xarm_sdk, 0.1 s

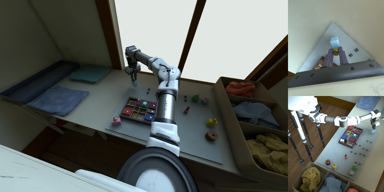R 845 267 129, 0 0 -100, 78 -63 0, 19. Base. Camera 246 21 621, 65 18 -74, 26 -97 0
arm.set_servo_cartesian([845.2, 267.3, 129.4, -179.9, 0.0, 51.2])
arm.set_gripper_position(145)
base.move(0.0, 0.0, 0.0)

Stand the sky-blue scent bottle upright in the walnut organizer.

arm.set_servo_cartesian([817.4, 224.9, 141.7, -179.8, 0.2, 43.2])
arm.set_gripper_position(0)
